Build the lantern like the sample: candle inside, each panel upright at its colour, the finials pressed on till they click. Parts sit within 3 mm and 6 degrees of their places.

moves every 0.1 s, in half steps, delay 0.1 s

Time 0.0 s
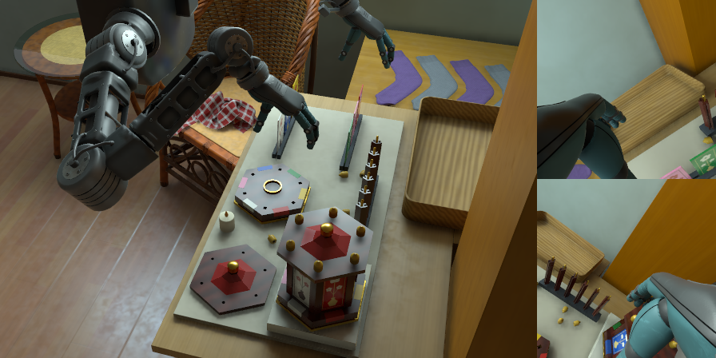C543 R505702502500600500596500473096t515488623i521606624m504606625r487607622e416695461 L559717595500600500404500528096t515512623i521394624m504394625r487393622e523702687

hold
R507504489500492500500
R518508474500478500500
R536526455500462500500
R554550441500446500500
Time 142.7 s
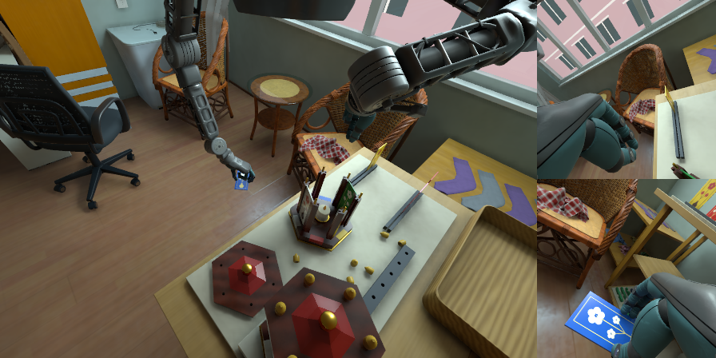C546 R483704445502600499600498495044t514519624i523577625m507579625r490539561e429576469 L556583373502600508469508405000t516459623i524449625m506451625r490458560e621517383

R501464453513502498500
R500444424517506498500
R504432413517510498500
R505424406517514498500
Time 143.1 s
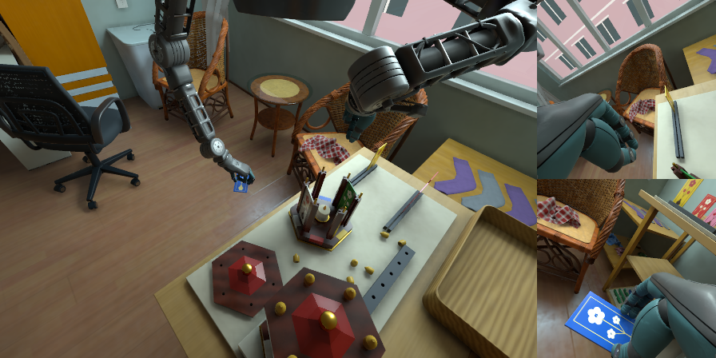C546 R483695434503600508600497492044t514519624i523577625m507579625r490539561e421575463 L556583373502600508469508405000t516459623i524449625m506451625r490458560e621517383

R505422406517514498500
R507420405516514496500
R507420407513514496500
R508418409513514496500
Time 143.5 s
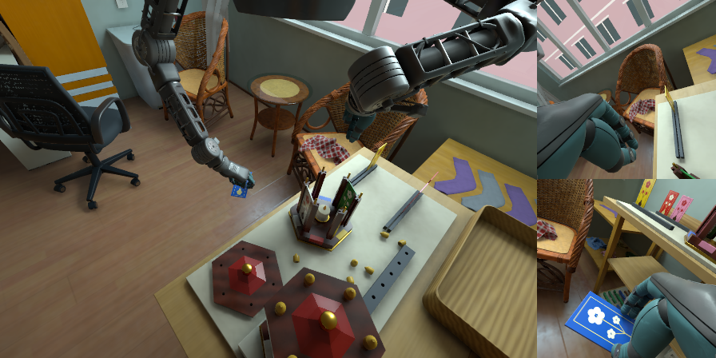C546 R485678414507598519598497482044t514519624i523577625m507579625r490539561e413572455 L556583373502600508469508405000t516459623i524449625m506451625r490458560e621517383

R508418409513512496500
R510418408513512496500
R509418411513514496500
R510416412513514496500
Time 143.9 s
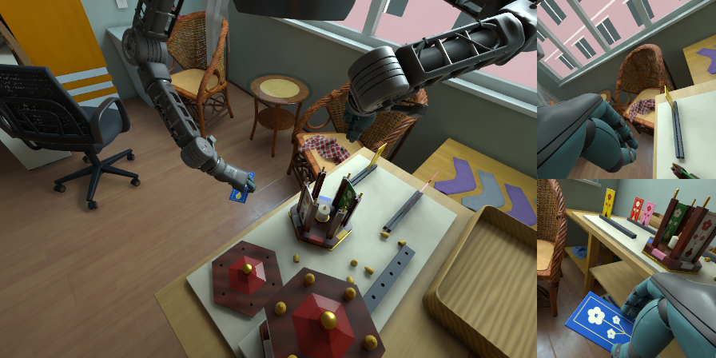C546 R487660395512595528596497472044t514519624i523577625m507579625r490539561e409570446 L556583373502600508469508405000t516459623i524449625m506451625r490458560e621517383

R510414412513512496500
R513414413511512495500
R514414415511514495500
R513414418513514494500
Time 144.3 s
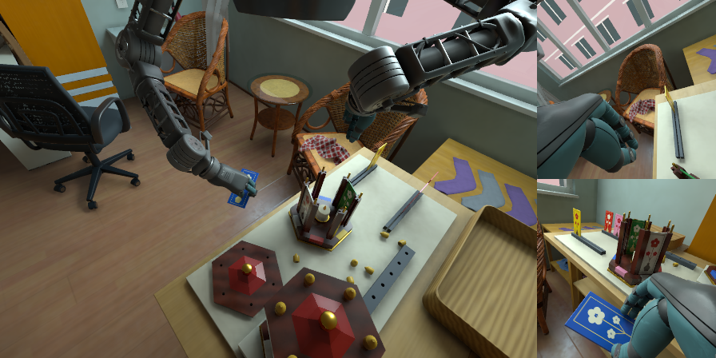C546 R489641376518592535593496463044t514519624i523577625m507579625r490539561e409569436 L556583373502600508469508405000t516459623i524449625m506451625r490458560e621517383

R512414416513512494500
R512414416513512494500
R515412417513514494500
R515410419510514493500
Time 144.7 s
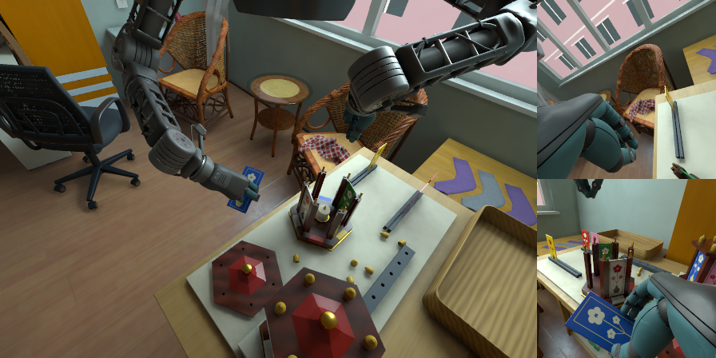C546 R492622358525587542589497454044t514519624i523577625m507579625r490539561e411568424 L556583373502600508469508405000t516459623i524449625m506451625r490458560e621517383

R514410420510514493500
R516410420512514492500
R517410422512514492500
R516412425511514490500
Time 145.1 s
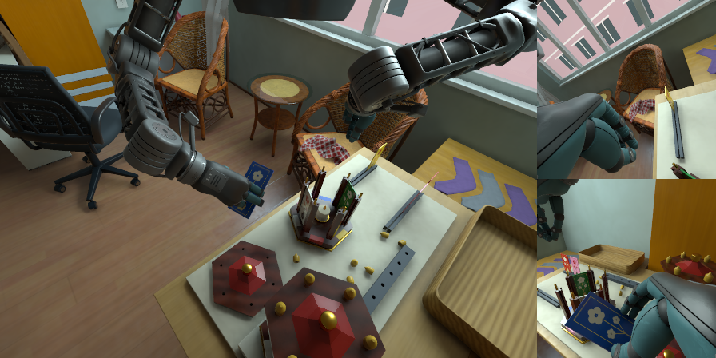C546 R495602341534582546583496444044t514519624i523577625m507579625r490539561e416566412 L556583373502600508469508405000t516459623i524449625m506451625r490458560e621517383

R515416430511514490500
R514432442511514490500
R511450459510512493500
R505474479506506495500
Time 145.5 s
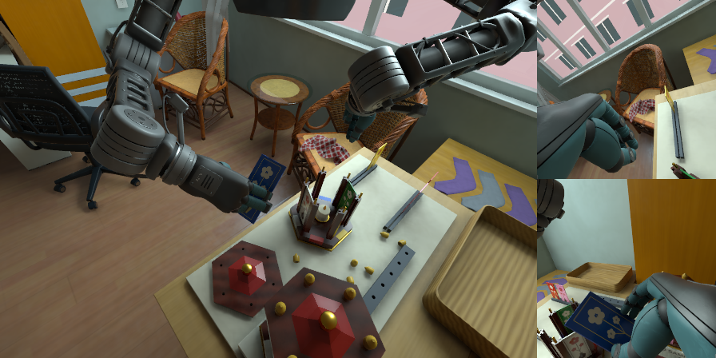C546 R499586327545575549577496436044t514519624i523577625m507579625r490539561e421562400 L556583373502600508469508405000t516459623i524449625m506451625r490458560e621517383

hold
hold
hold
hold
hold
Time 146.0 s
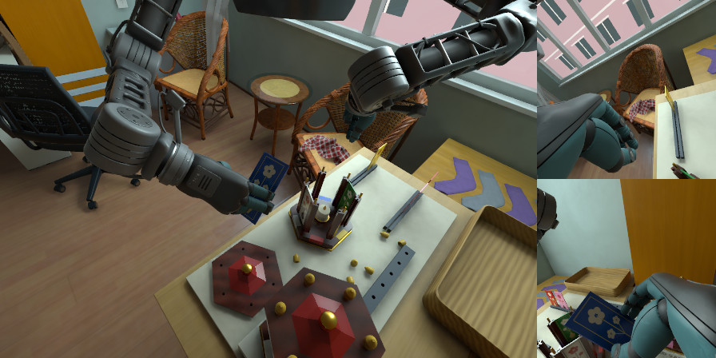C546 R499583325547574549576496435044t514519624i523577625m507579625r490539561e423561398 L556583373502600508469508405000t516459623i524449625m506451625r490458560e621517383

L487494491487502504500t500499500i499500500m500499500r500501501
L472490480473506509500t499504500i500495500m500494500r500501503
L450484462463512512500t499509501i501490501m500488501r500501505
L428478449458516514500t499510501i500489500m500488500r500501505
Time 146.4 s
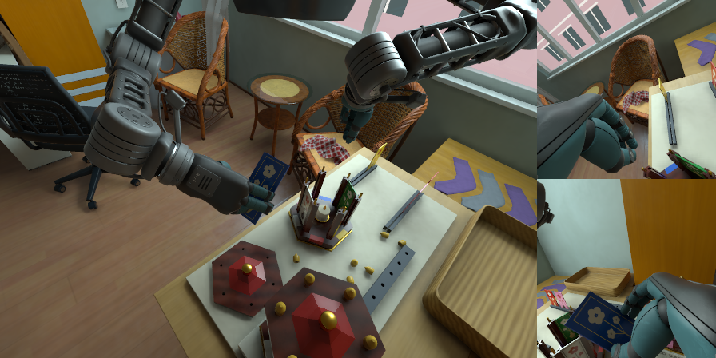C546 R499583326547574549576496435044t514519624i523577625m507579625r490539561e423561398 L552582370498600495466495406000t515461623i523446625m506447625r490459562e621516383

L415474442457520517500t500507501m500492500
L415472442460520518500e455474473
L416472443462520519500i500499500
L416472443464520518500
